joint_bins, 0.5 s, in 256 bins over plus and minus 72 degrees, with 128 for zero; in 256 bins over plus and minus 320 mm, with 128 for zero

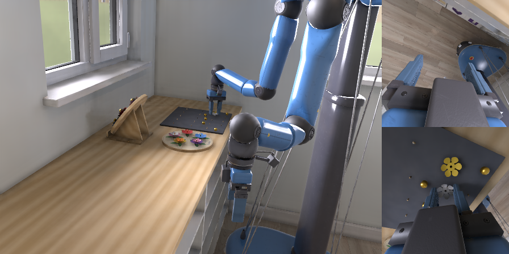R joints 51 3 97 0 -100 23, 317 -512 36, 1 0 -100, -96 -28 0, 35. L joints 47 3 107 0 -111 -47, 329 487 92, 0 0 -100, 0 -100 0, 94. Torso joints 713. Base. Camera 478 1282 603, -2 -94 -35, -100 0 6

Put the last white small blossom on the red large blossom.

104 121 143 127 119 158 84 128 128 128 128 128 128 255 128 128 128 128
